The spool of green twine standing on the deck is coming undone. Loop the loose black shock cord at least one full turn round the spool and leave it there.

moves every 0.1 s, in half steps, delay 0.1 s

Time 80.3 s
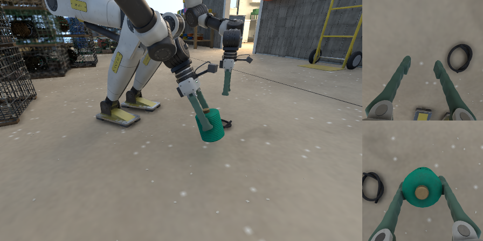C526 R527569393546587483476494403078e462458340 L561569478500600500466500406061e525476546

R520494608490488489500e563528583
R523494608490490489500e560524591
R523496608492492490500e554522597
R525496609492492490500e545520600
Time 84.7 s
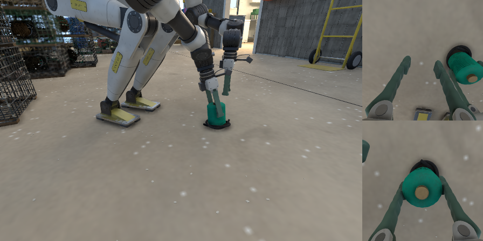C526 R543583444527596500524493403078e480470387 L561569478500600500466500406061e525475546

R507502500506490513500
R504500500505494510500
R503498502503496507500
R502498501
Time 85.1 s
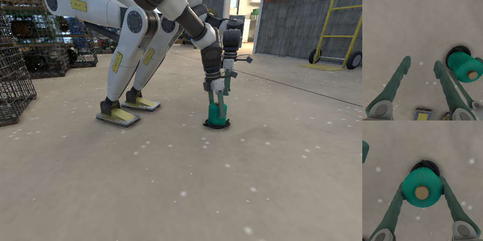C526 R544584444518598505531499405078e484468389 L561569478500600500466500406061e525475546

hold
R498498499500500500500
hold
hold
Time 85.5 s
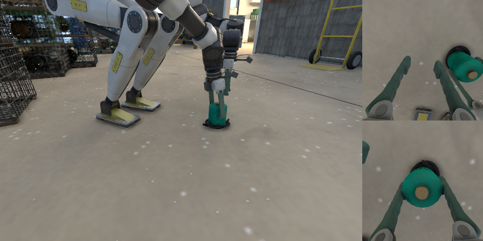C526 R544584444517598506532500405078e485468390 L561569478500600500466500406061e525475546

R499498494
R496498483502504501500
R493498467502506501500
R487498454500508500500e488504459
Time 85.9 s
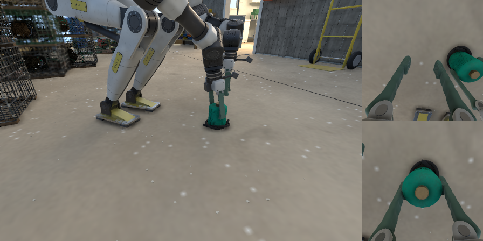C526 R544584441517598506530501405078e484468388 L561569478500600500466500406061e525475546

R484498437498512499500e481504448
R481498426500516500500e472504439
R479498418502518501500
R478498417500516500500
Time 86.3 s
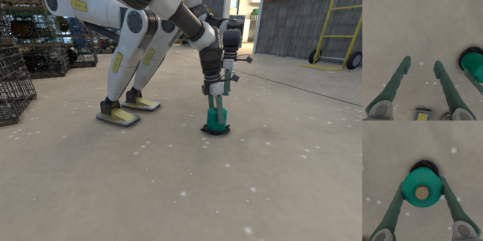C526 R540584428517598504521500402078e479468377 L561569478500600500466500406061e525475546

R478498417500516500500
R479498415500518500500
R479498415500518500500e469494449
R478498417500516500500e469490449
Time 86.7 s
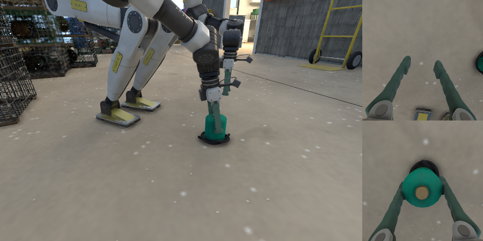C526 R535584409517598502508501400078e471468365 L561569478500600500466500406061e525476546

R479498415498516499500e467490452
R479500415499516502500e469488456
R478498417500516500500e469488459
R479498415500518500500e468488461
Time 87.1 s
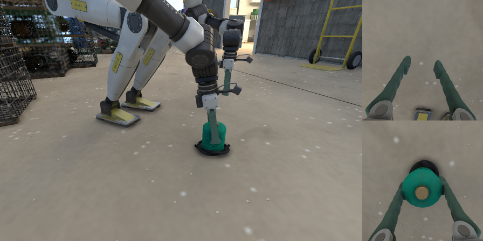C526 R531584391517599500496501400078e464466354 L561569478500600500466500406061e525476546

R476498415500518500500e467488462
R479498415498516499500e471486464
R479498415498516499500e474486467
R478498417499518502500e475484469
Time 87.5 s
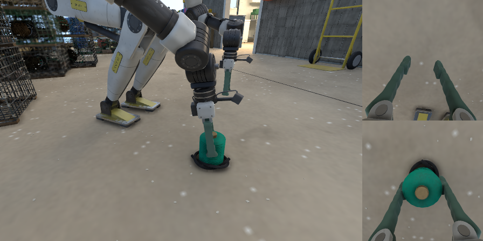C526 R526584373518598498484500401078e457463346 L561569478500600500466500406061e525475546

R478498417500518500500e476484470
R476498415500516500500e475484472
R477498414498516499500e478484471
R478498417498516499500
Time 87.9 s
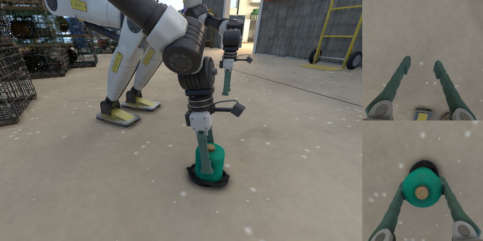C526 R521584355517598496471501404078e452460340 L561569478500600500466500406061e525475546

R479496415500518500500
R478498417499518502500
R479498418499516502500
R480498420498516499500
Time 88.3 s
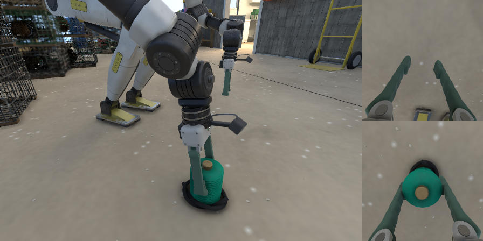C526 R517584337516599493459500409078e448457335 L561569478500600500466500406061e525476546

R483498430498514499500
R486500448500510500500
R491498463500508500500
R494498477
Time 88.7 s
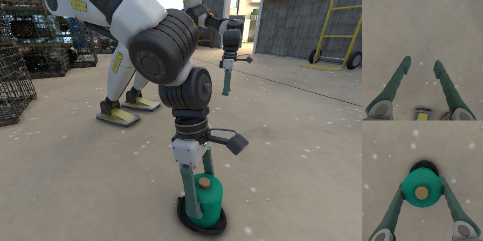C526 R514584324515598492451500413078e447455333 L561569478500600500466500406061e525476546

R498498489
Re505496496
hold
hold
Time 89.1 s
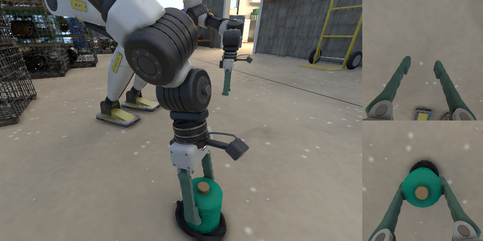C526 R513584321515598492450500414078e447454332 L561569478500600500466500406061e525475546

hold
R499500502500500500530
hold
hold
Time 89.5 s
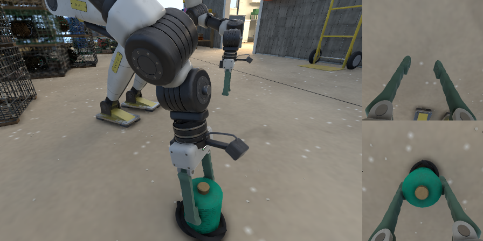C526 R513584321515598491450500414084e447454332 L561569478500600500466500406061e525475546

hold
hold
hold
R500498500
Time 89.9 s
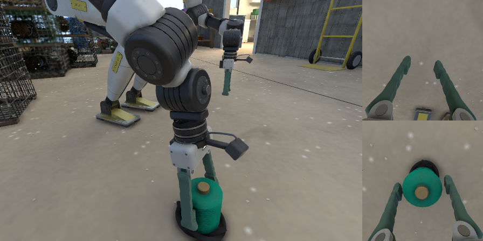C526 R513584321515598491450500414108e447454332 L561569478500600500466500406061e525475546

R499486502
R495468504
R490440505
R487414506
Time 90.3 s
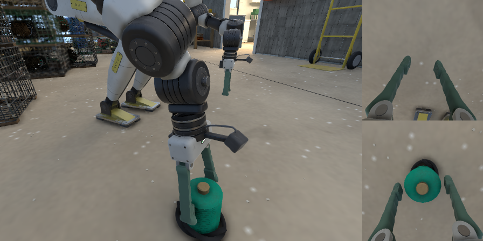C526 R512580322515598491450500414108e445453330 L561569478500600500466500406061e525475546

R486400507e455448452
R485398509
R486406507
R488420507
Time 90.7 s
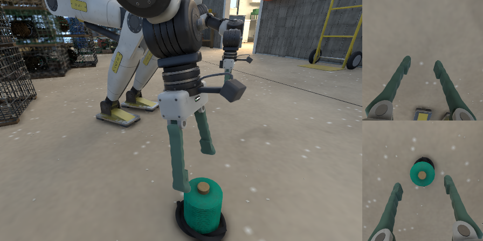C526 R509558324516598491450500414108e434443321 L561569478500600500466500406061e525476546

R492444505
R493466503
R497484501
hold
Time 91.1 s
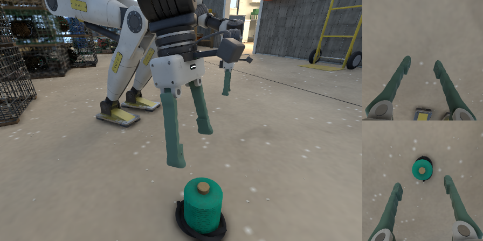C526 R507548324515598491450500414108e430437317 L561569478500600500466500406061e525476546

hold
hold
hold
hold
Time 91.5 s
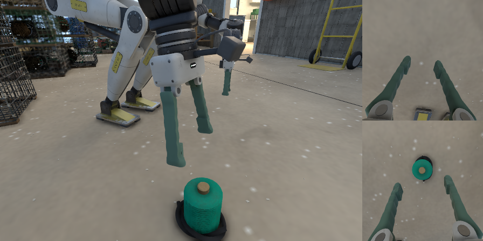C526 R507547324515598491450500414108e430436317 L561569478500600500466500406061e525476546

hold
hold
hold
hold
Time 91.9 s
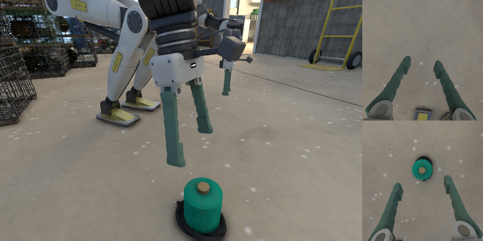C526 R507547324515598492450500414108e430436317 L561569478500600500466500406061e525476546

hold
hold
hold
hold
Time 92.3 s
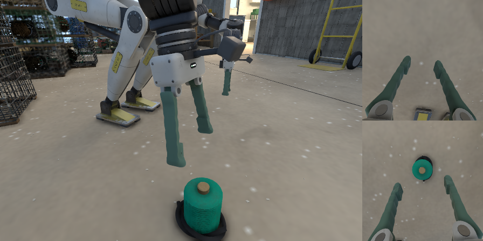C526 R507547324515598492450500414108e430436317 L561569478500600500466500406061e525476546

hold
hold
hold
hold
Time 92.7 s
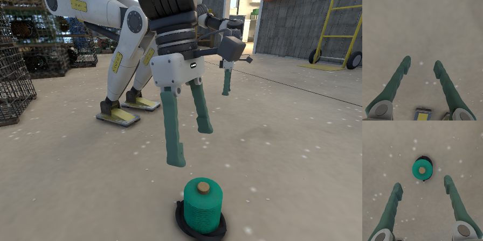C526 R507547324515598492450500414108e430436317 L561569478500600500466500406061e525476546

done
